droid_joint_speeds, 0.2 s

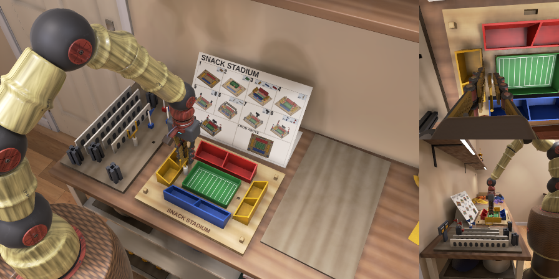R joints 12 10 38 99 -1 34 -11, 521 -101 92, 0 -1 -100, 1 -100 1, 17. Torso joints 280. Base. Camera -91 -569 1085, 55 34 -76, 51 -86 -1

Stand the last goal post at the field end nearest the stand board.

[0.00, -0.09, -0.05, 0.04, 0.00, 0.10, 0.00, 0.87, 0.000, 0.000, 0.000, 0.00]
